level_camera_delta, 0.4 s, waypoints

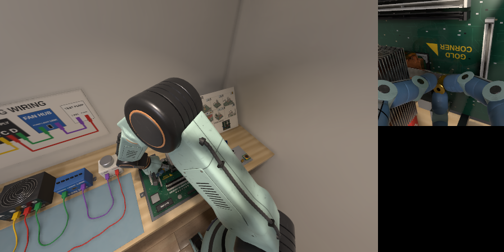R -138 644 320, 36 90 25, -93 34 13, 9, tips 0 -14 146, 10 6 144, -12 5 146. Base. Camera 697, 0 70 71, 100 0 0

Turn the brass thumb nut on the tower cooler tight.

R500500501538594526491t500510495i491497496m510493494 B500500500
